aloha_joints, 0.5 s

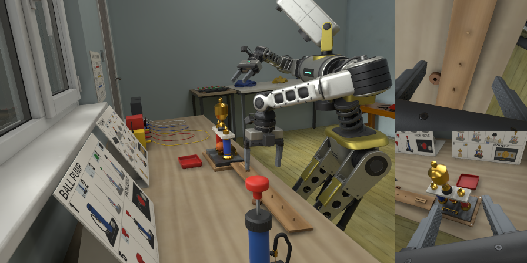R joints 99 90 -73 142 -85 51 17, 373 -192 334, 63 55 -55, 66 -75 0, 60. L joints 110 75 -123 123 -95 72 -30, 361 314 99, 7 -2 -100, -97 -23 -6, 97. Torso joints 335. Base. Camera 523 1220 463, 5 -97 -25, -100 -3 -8
[1.918, 1.309, -2.151, 2.138, -1.665, 1.261, -0.518, 0.88, 1.724, 1.570, -1.282, 2.480, -1.477, 0.884, 0.303, 0.55, 0.335, 0.000, 0.000, 0.000]

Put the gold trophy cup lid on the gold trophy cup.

[1.887, 1.301, -2.160, 2.127, -1.689, 1.228, -0.515, 0.83, 1.723, 1.562, -1.282, 2.478, -1.484, 0.886, 0.312, 0.55, 0.335, 0.000, 0.000, 0.004]
